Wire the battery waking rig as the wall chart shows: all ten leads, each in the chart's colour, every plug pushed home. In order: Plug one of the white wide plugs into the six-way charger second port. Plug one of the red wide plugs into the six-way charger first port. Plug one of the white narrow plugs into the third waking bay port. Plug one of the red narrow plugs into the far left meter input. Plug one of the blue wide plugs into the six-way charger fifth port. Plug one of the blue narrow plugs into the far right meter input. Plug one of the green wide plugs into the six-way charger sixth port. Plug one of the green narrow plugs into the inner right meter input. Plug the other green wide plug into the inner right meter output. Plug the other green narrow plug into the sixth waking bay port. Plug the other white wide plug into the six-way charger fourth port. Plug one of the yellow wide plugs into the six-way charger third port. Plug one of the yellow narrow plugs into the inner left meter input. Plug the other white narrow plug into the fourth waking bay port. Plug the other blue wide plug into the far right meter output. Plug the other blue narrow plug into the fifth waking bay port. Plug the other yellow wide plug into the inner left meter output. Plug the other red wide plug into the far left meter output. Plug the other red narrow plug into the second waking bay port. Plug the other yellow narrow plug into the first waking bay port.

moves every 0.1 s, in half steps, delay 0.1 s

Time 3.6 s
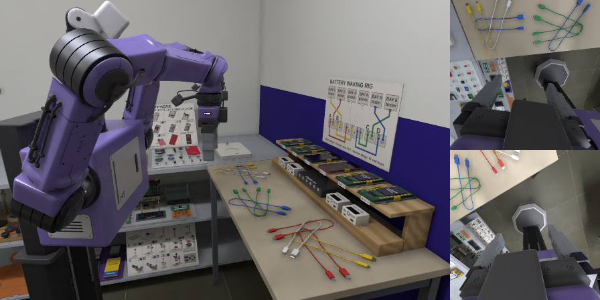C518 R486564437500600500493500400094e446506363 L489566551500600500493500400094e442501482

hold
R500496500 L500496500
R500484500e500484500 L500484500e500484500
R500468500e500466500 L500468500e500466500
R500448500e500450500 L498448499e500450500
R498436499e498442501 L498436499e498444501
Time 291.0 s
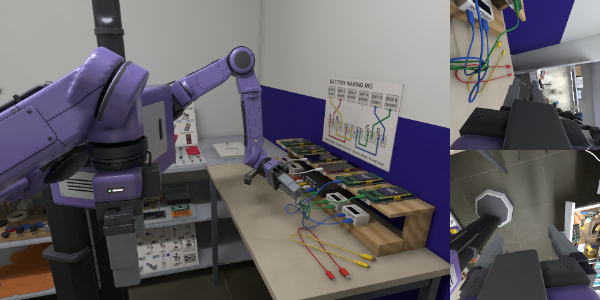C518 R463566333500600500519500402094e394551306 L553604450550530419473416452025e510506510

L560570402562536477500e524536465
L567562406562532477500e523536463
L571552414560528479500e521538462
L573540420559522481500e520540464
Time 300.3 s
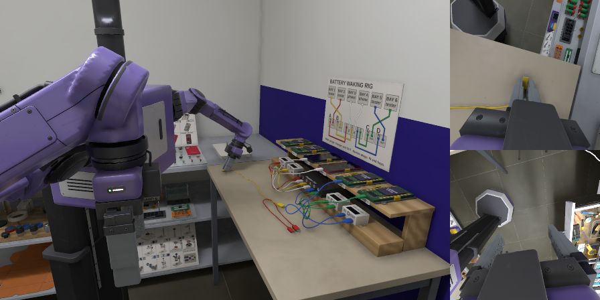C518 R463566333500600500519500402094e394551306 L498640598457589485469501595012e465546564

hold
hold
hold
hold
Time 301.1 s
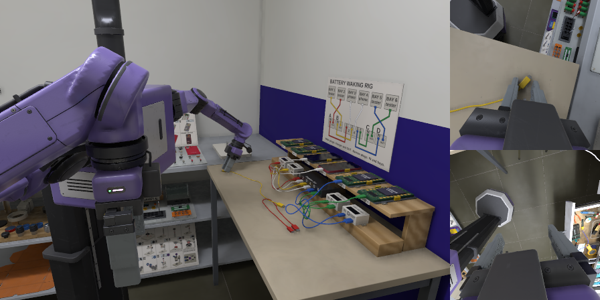C518 R463566333500600500519500402094e394551306 L498640599457589486469500595029e466546563

L501484498
L501454496
L507424481500490500500
L518404455500474500500
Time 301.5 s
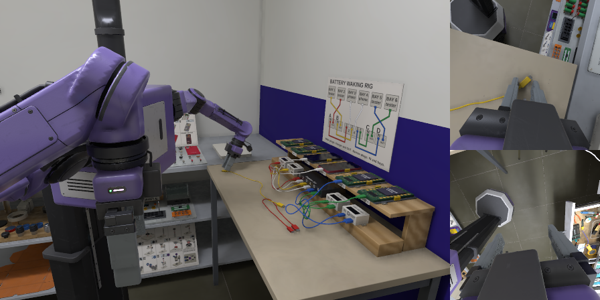C518 R463566333500600500519500402094e394551306 L498637599457589486469500595029e463546564

L532406428501456502500
L545420404501442502500
L551442389499432502500
L553462382498426501500
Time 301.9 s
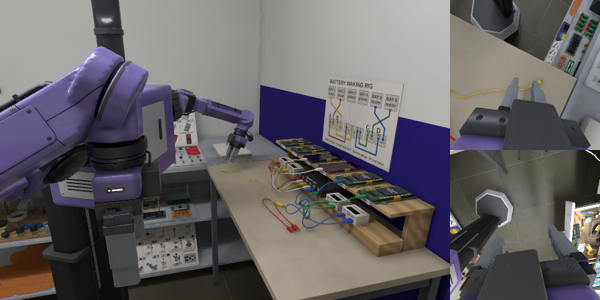C518 R463566333500600500519500402094e394551306 L503622588462590477447500585029e453546565

L553472382498422501500
L553478382498420501500
L552482386498418501500
L552484386498416501500
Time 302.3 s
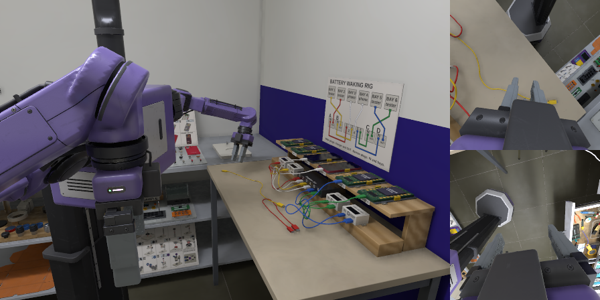C518 R463566333500600500519500402094e394551306 L512618569475590463417500555029e449545566

L555486389498416499500
L557490389498416499500
L559492390498416499500
L561496390498416499500
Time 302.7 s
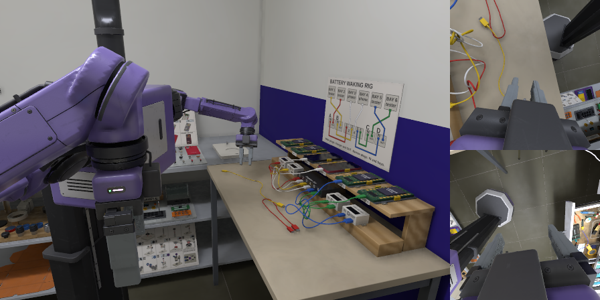C518 R463566333500600500519500402094e394551306 L521616551494590456401500512029e444545565

L565498389498418499500
L568502388498420499500
L573504385499422498500
L576506382499426498500
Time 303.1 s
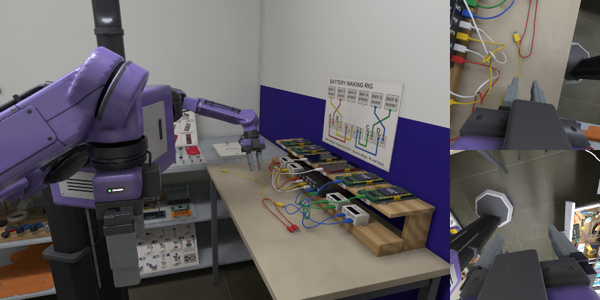C518 R463566333500600500519500402094e394551306 L531616534514590458406499467029e443544565

L575508384499432498500
L574508387497442497500
L565508399497458497500
L554506417
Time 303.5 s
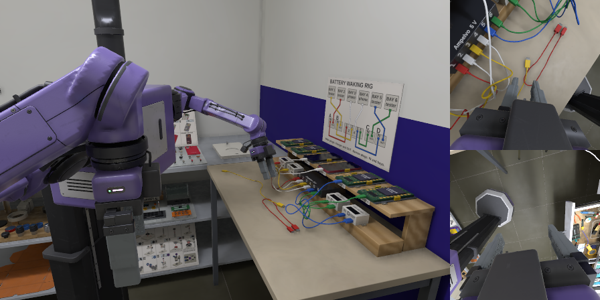C518 R463566333500600500519500402094e394551306 L544617516529590466424500435029e452543566

L537504442498488499500
L520502466
L508500486500498500500
hold
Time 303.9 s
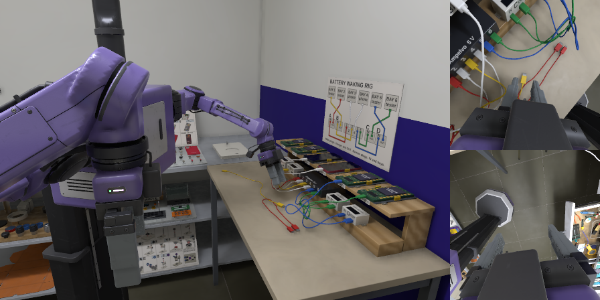C518 R463566333500600500519500402094e394551306 L550618507532589468429500430029e463543564

hold
L499530498507502506500
L499562498511504511500
L499594498518506517500
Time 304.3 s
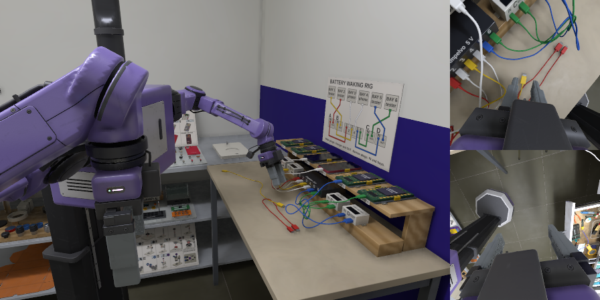C518 R463566333500600500519500402094e394551306 L550620506530590469428500430029e464543564

L500606500518506517500
L500596500515506512500
L499576502
L498544501
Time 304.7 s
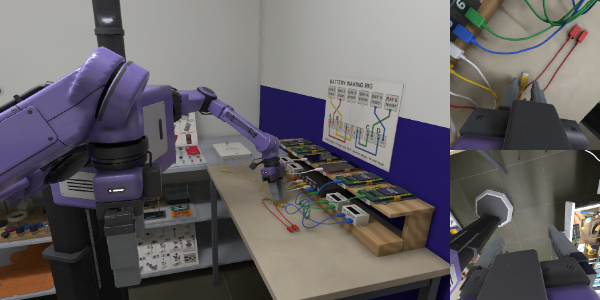C518 R463566333500600500519500402094e394551306 L550636506521595477426500433029e475544560

L498522501
hold
L500502500
hold
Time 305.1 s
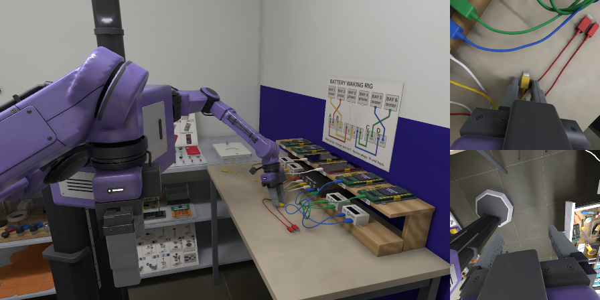C518 R463566333500600500519500402094e394551306 L549640506521595477426500433029e478545559

L500500500500500500471
hold
hold
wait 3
L497474503
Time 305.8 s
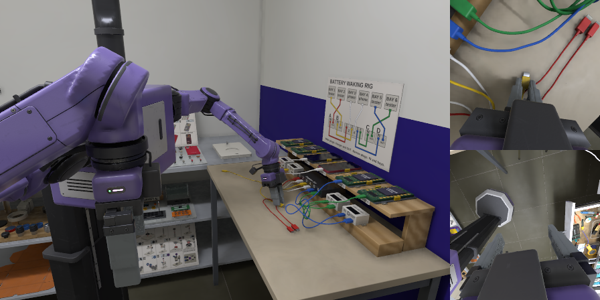C518 R463566333500600500519500402094e394551306 L550640506521595477426500433016e478545559

L492448508500498500500
L470426527500490500500
L445422549499480502500
L425428571500468500500
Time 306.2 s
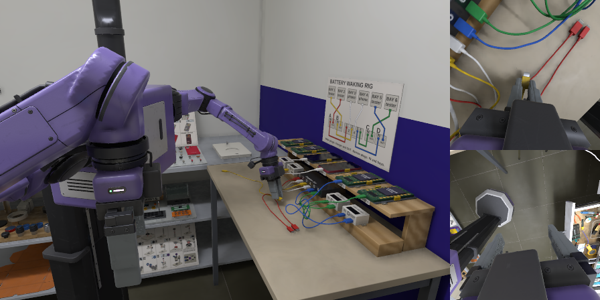C518 R463566333500600500519500402094e394551306 L547632508522595478428500431016e474544561

L417436585500458500500e354492527
L424442596500450500500
L439442604499446502500
L462438610499442502500
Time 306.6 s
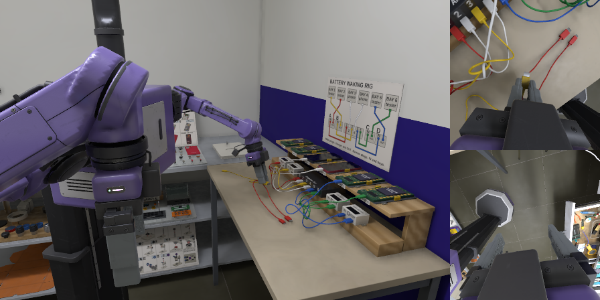C518 R463566333500600500519500402094e394551306 L535621522527595483446500416016e451543566

L481436615499440502500
L508436616499440502500
L530436612501440502500
L560442599502442501500
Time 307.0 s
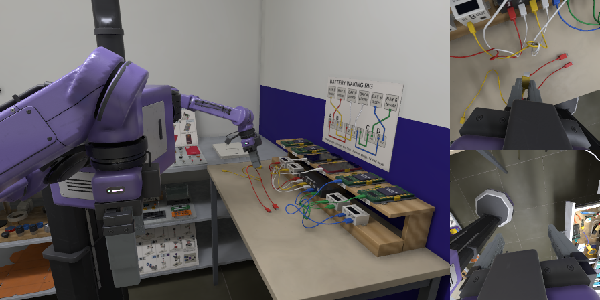C518 R463566333500600500519500402094e394551306 L532611540530595492476500403016e436541565

L585448583502444501500
L609458563500448500500
L624470546501452498500
L634490534501462498500
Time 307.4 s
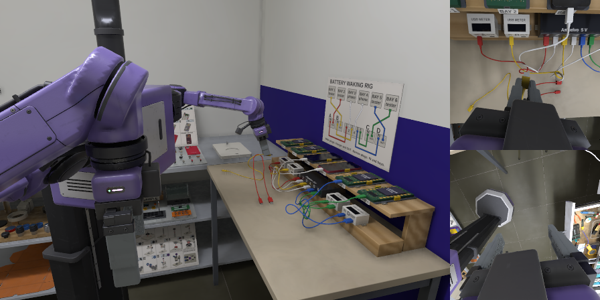C518 R463566333500600500519500402094e394551306 L545603554530595501507499400016e444540566

L630514525502472499500
L598554514502484499500
L559592504
L523614498
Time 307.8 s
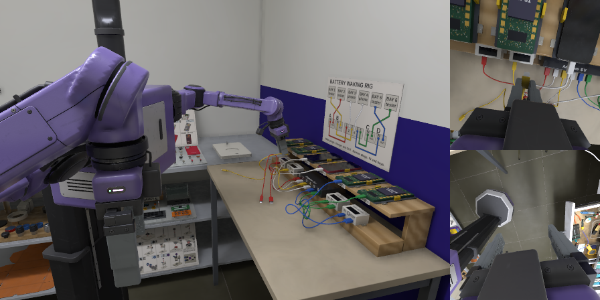C518 R463566333500600500519500402094e394551306 L564606558529596506522500402016e464541564

L503612497
L496594499
L494574498
L496546499
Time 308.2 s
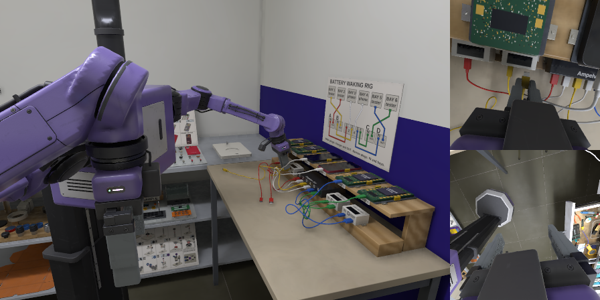C518 R463566333500600500519500402094e394551306 L566623557530595507523500403016e471542562

hold
hold
hold
hold
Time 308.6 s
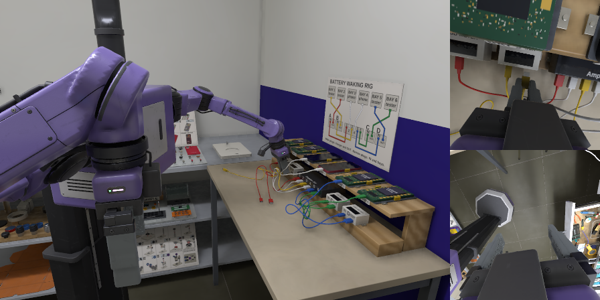C518 R463566333500600500519500402094e394551306 L566627557530595507522500403016e472543562

hold
hold
hold
hold
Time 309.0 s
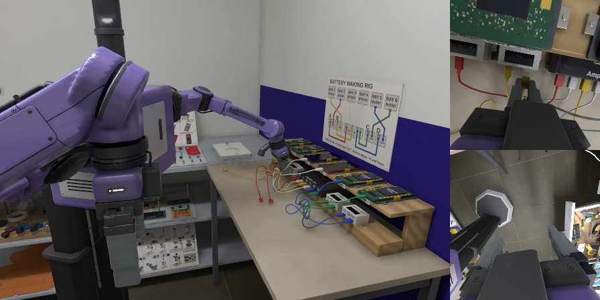C518 R463566333500600500519500402094e394551306 L566627557530595507522500403016e472543562

hold
hold
hold
hold
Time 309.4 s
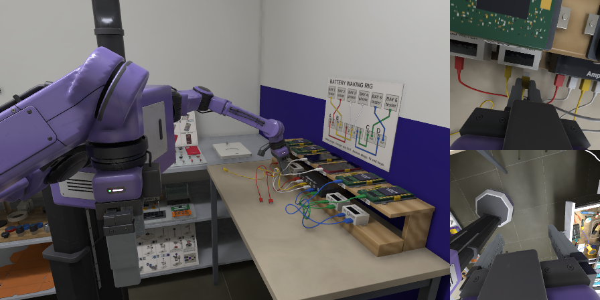C518 R463566333500600500519500402094e394551306 L566627557530595507522500403016e472543562

hold
hold
hold
hold
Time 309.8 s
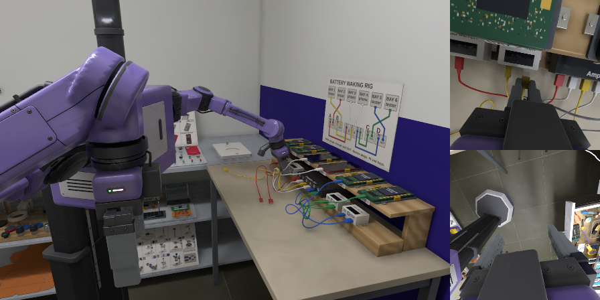C518 R463566333500600500519500402094e394551306 L566627557530595507522500403016e472543562

hold
hold
hold
hold
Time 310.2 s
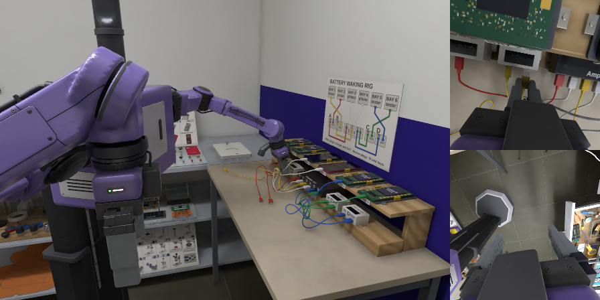C518 R463566333500600500519500402094e394551306 L566627557530595507522500403016e472543562

hold
hold
hold
hold
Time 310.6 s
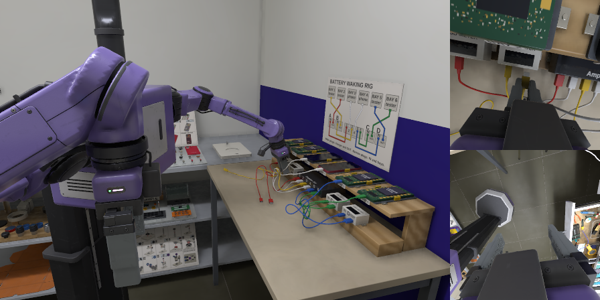C518 R463566333500600500519500402094e394551306 L566627557530595507522500403016e472543562

hold
hold
hold
hold
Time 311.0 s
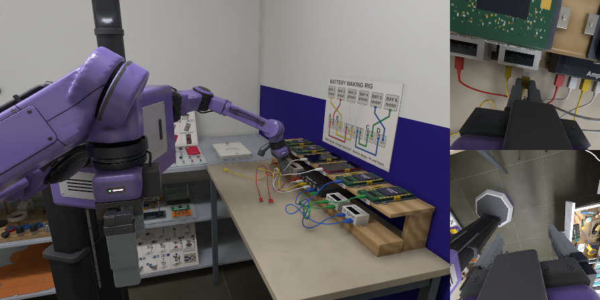C518 R463566333500600500519500402094e394551306 L566627557530595507522500403016e472543562

hold
hold
hold
hold
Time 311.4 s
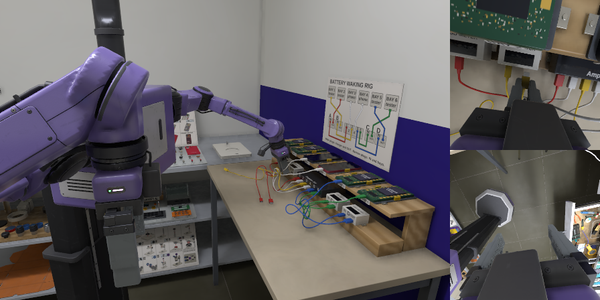C518 R463566333500600500519500402094e394551306 L566627557530595507522500403016e472543562

hold
hold
hold
hold
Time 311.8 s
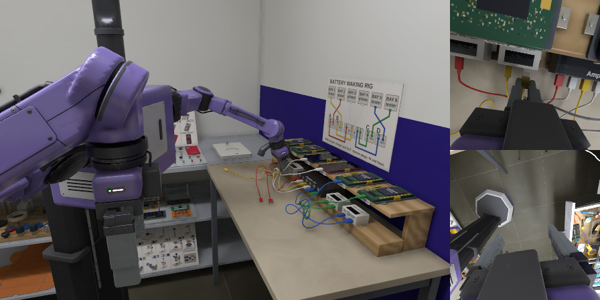C518 R463566333500600500519500402094e394551306 L566627557530595507522500403016e472543562

hold
hold
hold
hold
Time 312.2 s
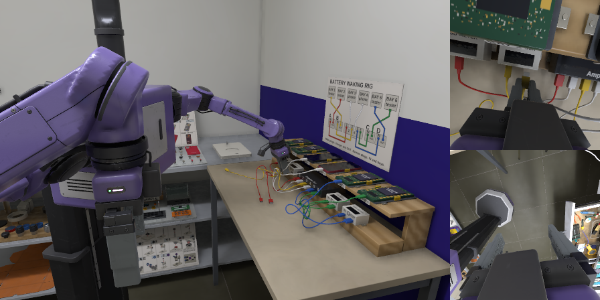C518 R463566333500600500519500402094e394551306 L566627557530595507522500403016e472543562

hold
hold
hold
hold
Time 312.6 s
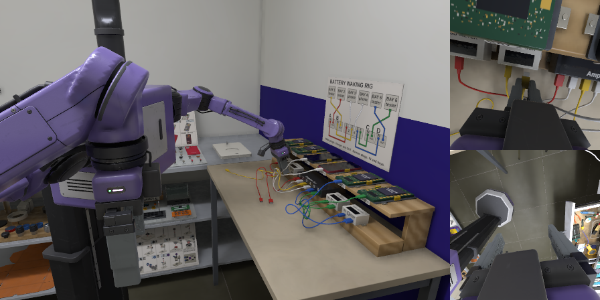C518 R463566333500600500519500402094e394551306 L566627557530595507522500403016e472543562

hold
L504502501500500492500
L510502503502500484500
L514502504502500484500
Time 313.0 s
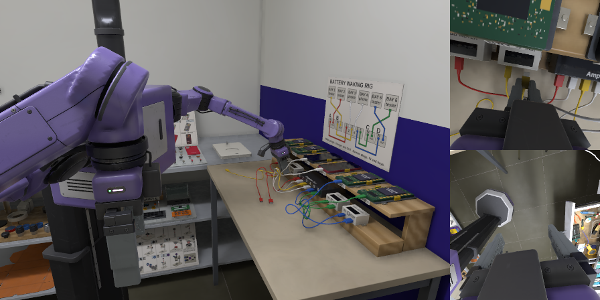C518 R463566333500600500519500402094e394551306 L566628557532595507522500403016e472543562

L516500502
L518500503
L518500503
hold
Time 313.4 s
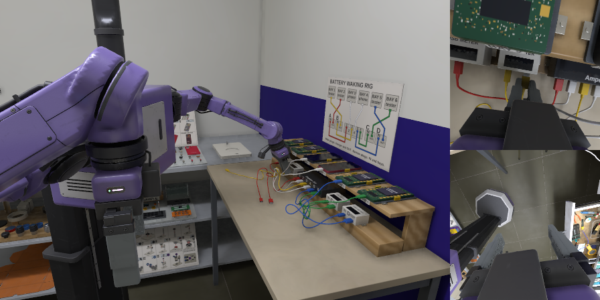C518 R463566333500600500519500402094e394551306 L568628558537593508522500403016e471543562

L512500503
L510500503
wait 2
L515500504
L519500505
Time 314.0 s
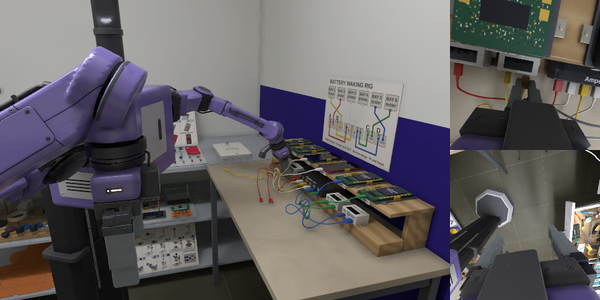C518 R463566333500600500519500402094e394551306 L568628558536593508522500402016e472543561

L524500504
L526500505
hold
hold
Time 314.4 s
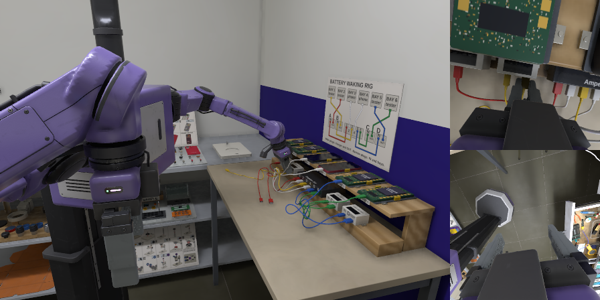C518 R462566333500600500519500402094e394551306 L570628558535593508522500403016e474543561

hold
hold
L508500502
L498500499
L496500499
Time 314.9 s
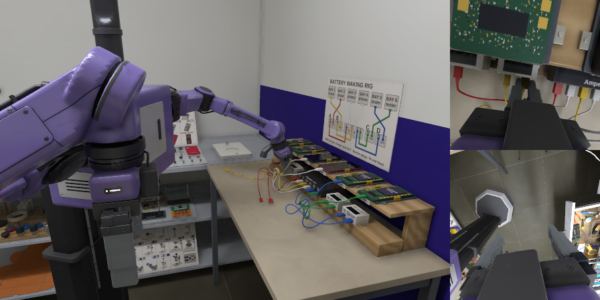C518 R462566333500600500519500402094e394551306 L570628558535593508522500403016e474543561

hold
L497500497501500498500
hold
hold
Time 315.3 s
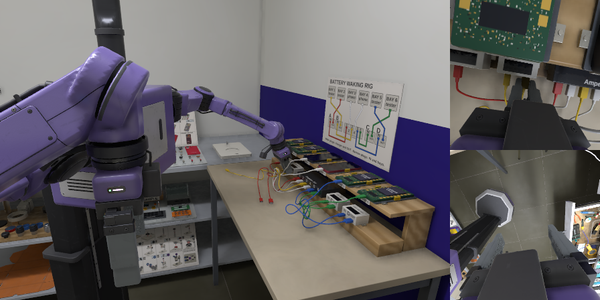C518 R463566333500600500519500402094e394551306 L570628558537592509523500403016e473543561

L499498498
L499498498499500502510
L499498498499500502507
hold
